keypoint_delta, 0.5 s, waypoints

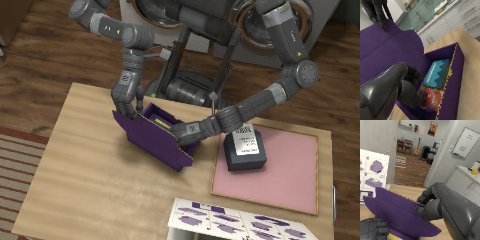R -79 920 520, 22 91 -35, -53 -19 -83, 0, tips 15 40 124, 21 52 124, 4 51 125, -12 51 121, -28 51 110. L 34 1116 530, -35 94 -6, 92 35 15, 28, tips 15 -26 124, 21 -69 125, 4 -69 126, -12 -70 122, -27 -72 109. Base. Camera 1988, 4 87 48, 100 -5 0

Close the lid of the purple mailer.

R522514532462482444464470448t504534482i499484492m501490494r501495497l501497499 L502513501523509505480494499t497523501i500501499m500500500r500500500l500500500 B500500500
